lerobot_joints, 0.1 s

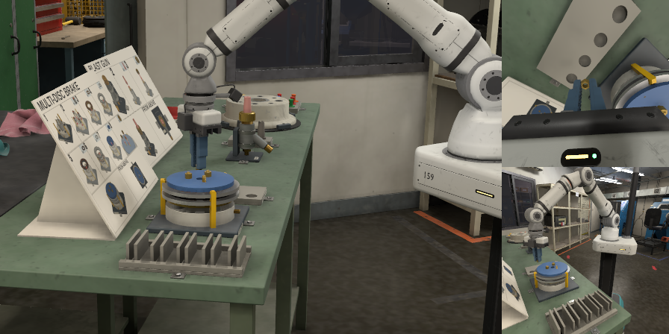R joints 33 46 86 -1 48 -33, 578 -334 88, 0 -1 -100, -1 100 -1, 12. Torso joints 585. Base. Camera 1468 1197 545, -54 -80 -25, -83 55 2
{"j1.pos": 32.7, "j2.pos": 45.7, "j3.pos": 85.8, "j4.pos": -0.6, "j5.pos": 48.1, "j6.pos": -32.6, "grip.pos": 11, "t1.pos": 585.2, "forward.pos": 0.0, "left.pos": 0.0, "turn_left.pos": 0.0}

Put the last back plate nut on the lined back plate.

{"j1.pos": 28.1, "j2.pos": 42.9, "j3.pos": 86.2, "j4.pos": -0.3, "j5.pos": 50.2, "j6.pos": -55.8, "grip.pos": 0, "t1.pos": 585.2, "forward.pos": 0.1, "left.pos": 0.0, "turn_left.pos": 0.0}
